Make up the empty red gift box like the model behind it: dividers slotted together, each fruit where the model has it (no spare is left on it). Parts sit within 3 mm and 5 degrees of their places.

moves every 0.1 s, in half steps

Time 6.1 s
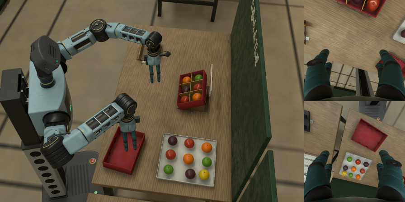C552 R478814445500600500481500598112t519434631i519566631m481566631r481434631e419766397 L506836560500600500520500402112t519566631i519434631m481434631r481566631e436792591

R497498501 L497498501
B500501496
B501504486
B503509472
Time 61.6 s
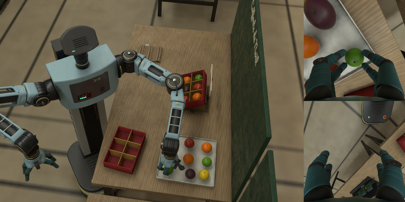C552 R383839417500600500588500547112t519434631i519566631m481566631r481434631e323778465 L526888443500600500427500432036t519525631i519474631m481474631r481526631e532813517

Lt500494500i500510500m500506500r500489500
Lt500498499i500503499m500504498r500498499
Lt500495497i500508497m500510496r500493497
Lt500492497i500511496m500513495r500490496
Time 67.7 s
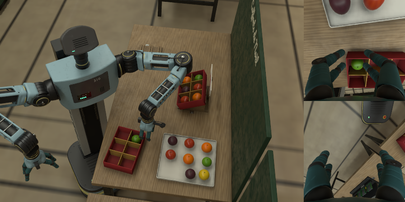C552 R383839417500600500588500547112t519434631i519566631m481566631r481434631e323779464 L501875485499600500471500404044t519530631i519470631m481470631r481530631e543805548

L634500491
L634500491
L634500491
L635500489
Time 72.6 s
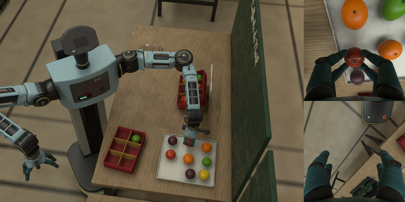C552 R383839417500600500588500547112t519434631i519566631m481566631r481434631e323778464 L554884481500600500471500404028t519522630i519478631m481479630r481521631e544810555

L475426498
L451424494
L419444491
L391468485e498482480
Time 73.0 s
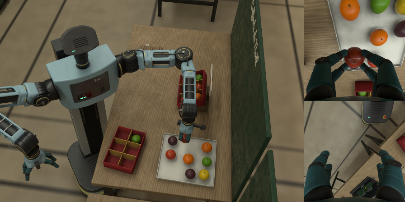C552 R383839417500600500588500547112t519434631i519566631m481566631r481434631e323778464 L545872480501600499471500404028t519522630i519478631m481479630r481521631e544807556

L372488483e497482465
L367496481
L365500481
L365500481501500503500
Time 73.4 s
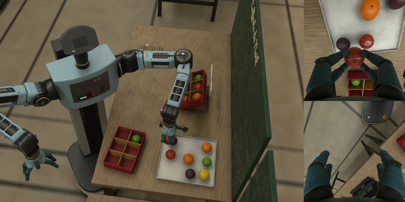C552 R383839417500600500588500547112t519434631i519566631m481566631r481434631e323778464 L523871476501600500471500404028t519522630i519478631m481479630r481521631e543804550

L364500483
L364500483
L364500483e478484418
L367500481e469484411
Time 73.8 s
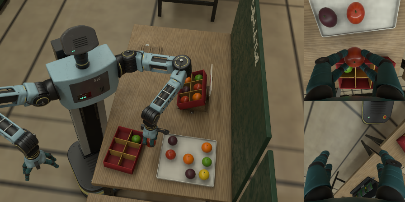C552 R383839417500600500588500547112t519434631i519566631m481566631r481434631e323778464 L500871472501600500471501404028t519522630i519478631m481479630r481521631e541802537

L372500483e463486411
L384500485e459490416
L408502489
L436504495
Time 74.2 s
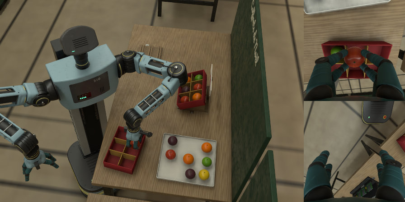C552 R382839416500600500588500547112t519434631i519566631m481566631r481434631e323778464 L481871469501600501471501404028t519522630i519478631m481479630r481521631e535800523

L465506498
L485506501m500507498
hold
hold
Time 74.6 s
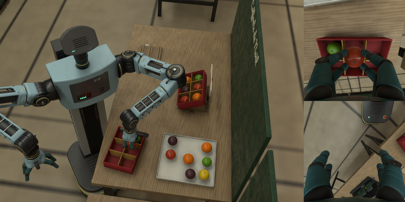C552 R383839417500600500588500547112t519434631i519566631m481566631r481434631e323778464 L478872469500600501471501404028t519522630i519478631m481479630r481521631e533800520

L501502503
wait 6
L501498503
hold
hold
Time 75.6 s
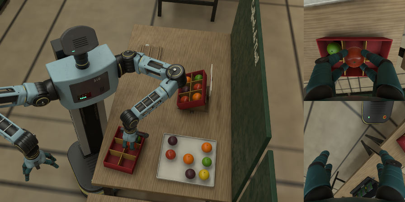C552 R382839417500600500588500547112t519434631i519566631m481566631r481434631e323778464 L478873469500600500471500404028t519522630i519478631m481479630r481521631e533800520

L501520504
L500540506
L500554506
L501554504
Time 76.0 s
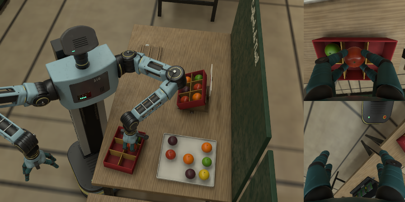C552 R382839417500600500588500547112t519434631i519566631m481566631r481434631e323778464 L478878469500600501471501404028t519522630i519478631m481478630r481521631e533803519

L501548504
L501540504498500499500
L501524504
Lt500496499i500506499m500506499r500493498
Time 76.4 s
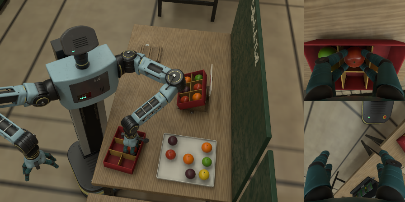C552 R383839416500600500588500547112t519434631i519566631m481566631r481434631e323778464 L478885469500600500471500404028t519522630i519478631m481478630r481521631e532807518

Lt500499500i500502500m500502500r500498500
Lt500501500i500499500m500499500r500501500
Lt500502500i500498500m500498500r500502500
Lt500502500
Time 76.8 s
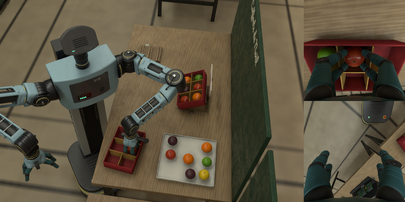C552 R382839417500600500588500547112t519434631i519566631m481566631r481434631e323778464 L478886469500600500471500404030t519523631i519477631m481477631r481522631e533807518

Lt500501500r500503500
hold
hold
L501492503m500499500
L501482503
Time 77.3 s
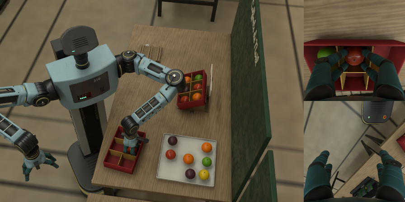C552 R382839416500600500588500547112t519434631i519566631m481566631r481434631e323778464 L478886469500600500471500404032t519524631i519476631m481476631r481525631e533807518

L508462503
L519446500t500506500i500494500m500494500r500506500
L553446493t500507500i500493500m500493500r500507500
L589460486
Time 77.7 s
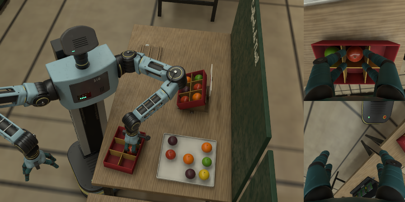C552 R382839417500600500588500547112t519434631i519566631m481566631r481434631e323778464 L482878469500600500471500404040t519528631i519472631m481472631r481528631e534803521

L619478480
L632492480i500498500m500498500e524498553
L636498479
L636500481
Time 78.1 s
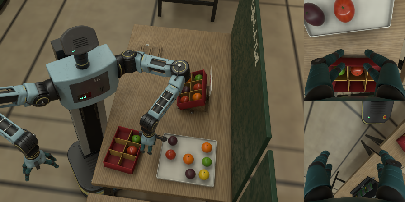C552 R383839417500600500588500547112t519434631i519566631m481566631r481434631e323778464 L503875465499600500471500404046t519531631i519469631m481469631r481531631e539803531

L634500481
L634500481
L634500479
L634500479501500498500
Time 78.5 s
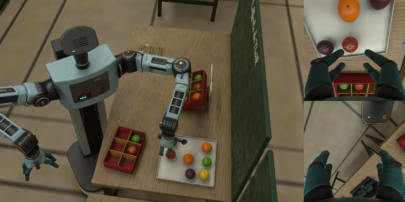C552 R383839417500600500588500547112t519434631i519566631m481566631r481434631e323778464 L526875462499600500471500404046t519531631i519469631m481469631r481531631e541805535

L630500479
L618500482
L591500487
L565504491
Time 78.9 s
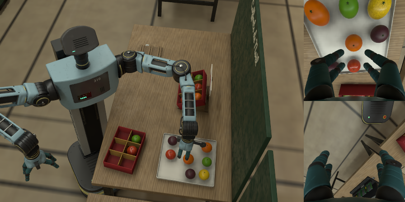C552 R383839417500600500588500547112t519434631i519566631m481566631r481434631e323778465 L547876458499600501471501404046t519531631i519469631m481469631r481531631e540807533

L534506495
L513506498
L502504501
hold
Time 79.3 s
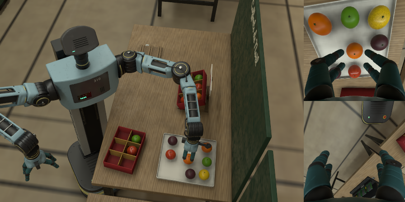C552 R383839417500600500588500547112t519434631i519566631m481566631r481434631e323778465 L552877457500600501471501404046t519531631i519469631m481469631r481531631e540808532

hold
hold
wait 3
L499514502
L499530504
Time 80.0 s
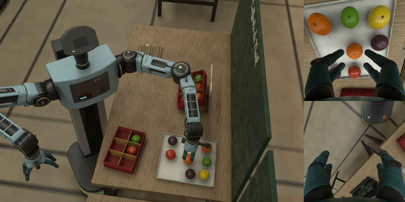C552 R383839417500600500588500547112t519434631i519566631m481566631r481434631e323778465 L552877457500600501471501404046t519531631i519469631m481469631r481531631e540808532

L499542504
L499542502498500499500
L499538502
L499528502e496506492
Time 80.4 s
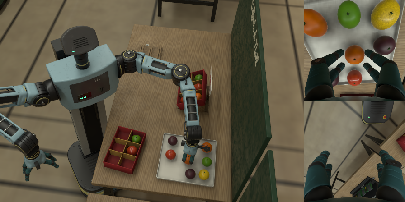C552 R383839417500600500588500547112t519434631i519566631m481566631r481434631e323778465 L552884457500600500471500404046t519531631i519469631m481469631r481531631e539811531

L499518504
hold
hold
Lt500495500i500506500m500506500r500494500
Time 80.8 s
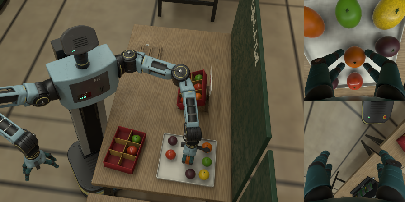C552 R383839417500600500588500547112t519434631i519566631m481566631r481434631e323778464 L552887458500600500471500404046t519531631i519469631m481469631r481531631e539811531

Lt500489500i500512500m500512500r500488500
Lt500489500i500512500r500488500
Lt500489500i500512500m500512500r500488500
Lt499500500i500502499m500503499r500498499
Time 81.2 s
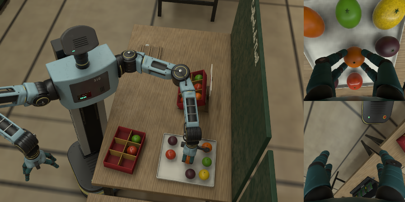C552 R383839417500600500588500547112t519434631i519566631m481566631r481434631e323778464 L552887458500600500471500404030t519523631i519477632m481476632r481523632e539811531

Lt500497498i500507497m500508497r500493497
Lt500494497i500511495m500513495r500489495
Li500510496m500512496r500489496
Li500509497
hold
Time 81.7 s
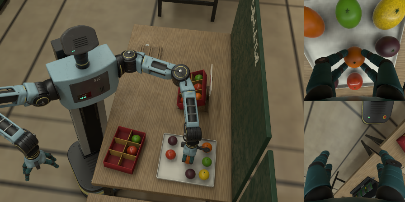C552 R383839417500600500588500547112t519434631i519566631m481566631r481434631e323778464 L552887458500600500471500404028t519522630i519478630m481477631r481523631e539811531

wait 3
L497498501
hold
hold
L497496501
L499494502
L499486502
L499478502
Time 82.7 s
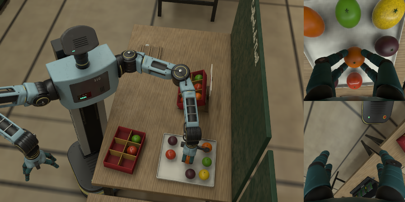C552 R383839417500600500588500547112t519434631i519566631m481566631r481434631e323778464 L552886457500600500471500404028t519522630i519478630m481477631r481523631e539811531

L497460501
L493442502
L473428499
L444428497
